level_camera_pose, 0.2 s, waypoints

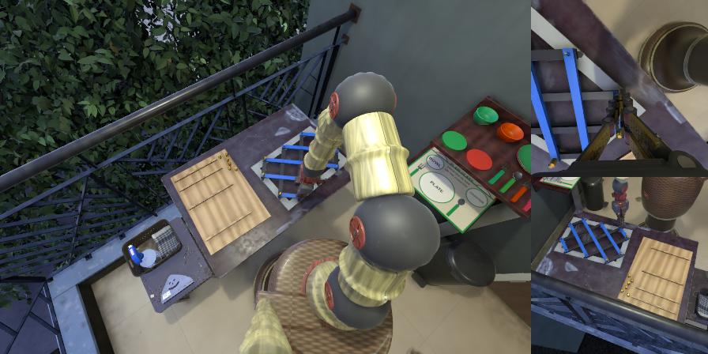R 172 997 379, 0 100 0, -10 0 -100, 0. Base. Camera 1682, 0 90 43, 100 0 0
R543749345500600500490500400000 B500500500

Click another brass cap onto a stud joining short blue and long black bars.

R543753345500600500490500400000
